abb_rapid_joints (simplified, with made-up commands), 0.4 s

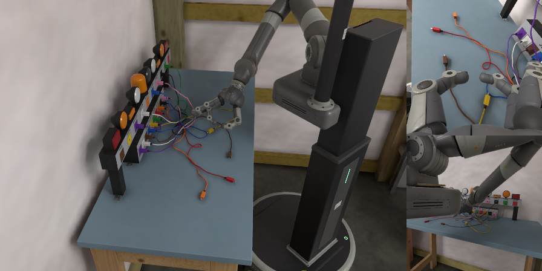R joints 35 70 54 141 -27 2 -3, 281 324 934, -23 75 -62, 90 41 17, 21, tips 0 -23 158, 30 116 164, 0 21 160, -30 124 157. Torso joints 859. Base. Camera -620 1118 1778, 63 -50 -60, -62 -78 0
MoveAbsJ [34.8,69.7,53.9,140.6,-27.1,2.4,-3.2], v10, fine, tool0;
g_MoveTo 20.8;
Set_thumb [0.0,-23.3,157.5];
Set_index [30.3,116.3,164.1];
Set_middle [0.0,20.7,160.4];
Set_ring [-30.3,124.4,157.1];
Set_torso [859.4];
Set_base [0.0,0.0,0.0];

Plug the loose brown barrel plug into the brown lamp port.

MoveAbsJ [25.3,72.2,47.0,142.3,-29.0,-2.0,-5.7], v300, fine, tool0;
g_MoveTo 20.9;
Set_thumb [0.0,-23.6,158.5];
Set_index [30.3,121.3,159.6];
Set_middle [0.0,21.1,160.8];
Set_ring [-30.3,123.9,157.8];
